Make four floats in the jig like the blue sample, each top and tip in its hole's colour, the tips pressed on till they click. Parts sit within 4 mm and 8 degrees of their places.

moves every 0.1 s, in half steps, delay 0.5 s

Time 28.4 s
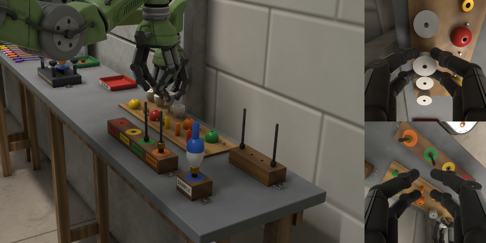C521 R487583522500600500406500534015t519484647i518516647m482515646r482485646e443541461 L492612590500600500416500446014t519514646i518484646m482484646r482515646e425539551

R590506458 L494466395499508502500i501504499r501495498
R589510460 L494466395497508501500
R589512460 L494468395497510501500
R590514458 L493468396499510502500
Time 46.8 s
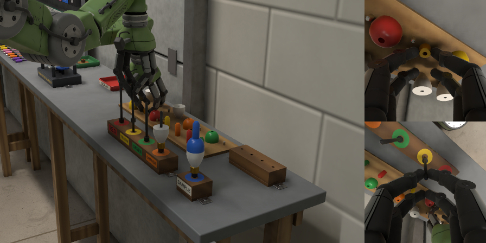C521 R474590538500600500406500534001t518493647i518510647m482506646r482494646e442547470 L478620590512597523411500546016t518515647i518483647m482484647r482516646e403553538

R501522496t500506498i500491497m500495498r500505498e499504497 Li500510497m500504498r500496498
R501522496t500502499i500497499m500498499r500502499 L499500497
R501518496t500499500i500501500m500501500r500499500
R501510498t500499500i500501500m500501500r500499500
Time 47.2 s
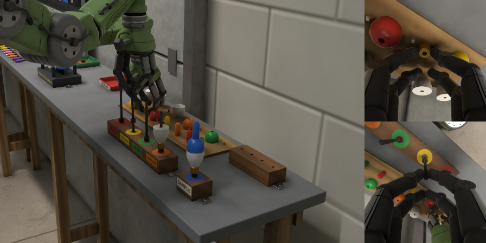C521 R473590538500600500406500534001t518493647i518510647m482506646r482494646e442547470 L478620590512597523411500546014t518514647i518483647m482489646r482511646e403553538

R499504497t500498500i500502500m500502500r500498500
R499502497t500498500i500502500m500503500r500497500
R499498497t500494499i500505499m500506500r500494500
R499472497t500494499i500504499m500506500r500494500
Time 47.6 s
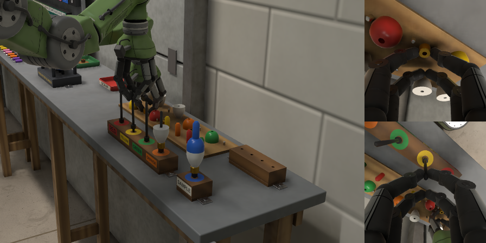C521 R474594538500600500406500534003t518492647i518510648m482506646r482493646e442548469 L478620590512597523411500546013t518513647i518484647m482493644r482508644e403553538

R503450499500502500500t500499499i500499499m500502500r500498500 L499496497
R521452506500514500500t500496500i500503500m500506501r500495501 L499476497500498500500
R544470513500526500500t500491500i500508500m500510501r500490501 L498450495
R561488520500534500500t500485500i500515500m500516500r500484500e520492521 L491432479501494498500e489482489
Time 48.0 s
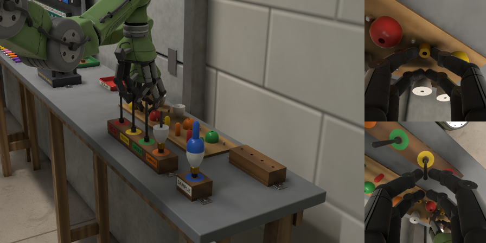C521 R474596538500600500406500534007t518489648i518513648m482509646r482491646e441549469 L478620590512597523411500546013t518513647i518484647m482493644r482508644e403553538

R567502520500536500500i500512500r500487500 L484426459500488500500
R569510521500536500500t500494500m500508500 L478428442502486501500
R569514521500536500500 L473434432502486501500
R567516520501536498500 L471440426500486500500
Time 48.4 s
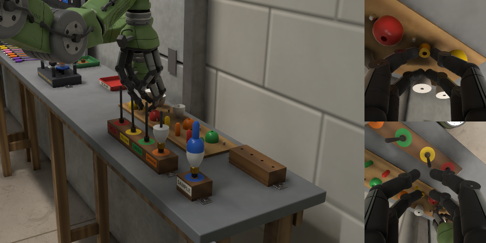C521 R476588538500600500407500538013t518486647i518515647m482513646r482487646e443545471 L477619590512597522411500546013t518513647i518484647m482493644r482508644e403552538

R567516520501536498500 L471442426499486502500
R560516517503534499500 L470446424499484502500
R551512513503528499500 L470448424499484502500
R535510509503520499500 L472456429497488501500
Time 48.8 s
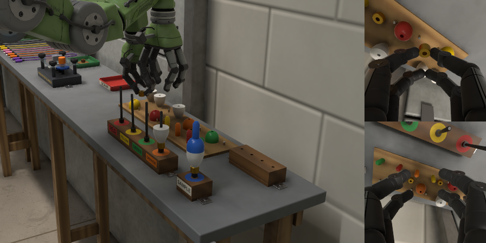C521 R491588544500600500422500562041t518471647i518528647m482528646r482472647e451542478 L474603581511596524408500539013t518513647i518484647m482493644r482508644e399550534

R523506507501512498500 L476464439498490499500
R508502501501506498500 L481474454500492500500
L488482472499494502500
L493492484
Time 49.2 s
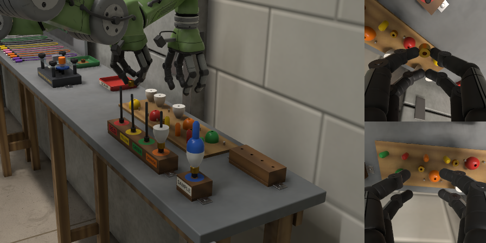C521 R505592548499600500440500580042t518471647i518529647m482529647r482471647e460539485 L468591565508596525404500529013t518513647i518484647m482493644r482508644e392548528

R500498500
hold
hold
L497508497t500492497i500511496m500502499r500498499
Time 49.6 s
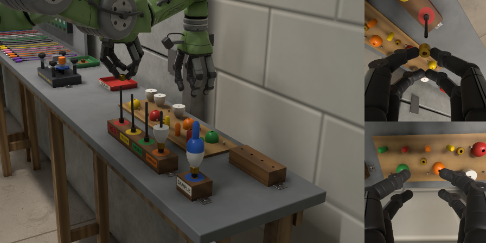C521 R509593550500600500446500584042t518471647i518529647m482529647r482471647e463537488 L464584554506596526403501522013t518513647i518484647m482493644r482508644e387546525

L497516492i500512496
L497518492m500503499r500497499
L497514497
L498512499
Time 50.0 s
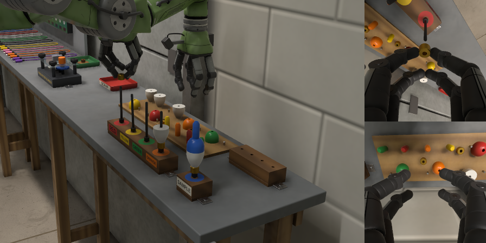C521 R509593550500600500446500584042t518471647i518529647m482529647r482471647e463537488 L464584553505597525402500522013t518513647i518484647m482493644r482508644e387545524

L498514499
L499510497
hold
hold
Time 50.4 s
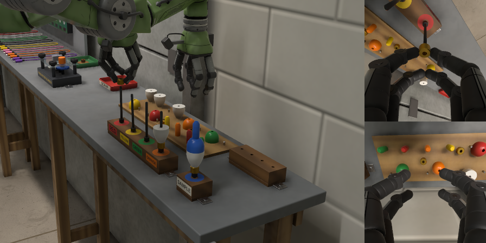C521 R509593550500600500446500584042t518471647i518529647m482529647r482471647e463537488 L463586552505597525402500522013t518513647i518484647m482493644r482507644e387546524

L498498499
L498502499
Re502500501 L498524499e496504499
R498500499 L498548499
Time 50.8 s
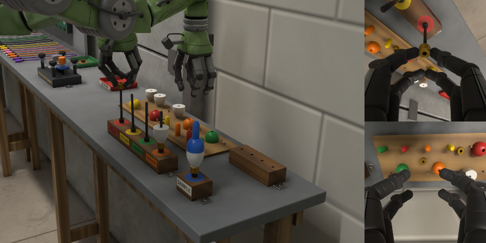C521 R509593550500600500446500584042t518471647i518529647m482529647r482471647e463537488 L463589552505597525402500522013t518513647i518484647m482493644r482507644e386548524

L498560499
L499560497
L499554497
L497546497t500494498i500509497m500502499r500498499
L498534499t500498499i500503499m500501500r500499500
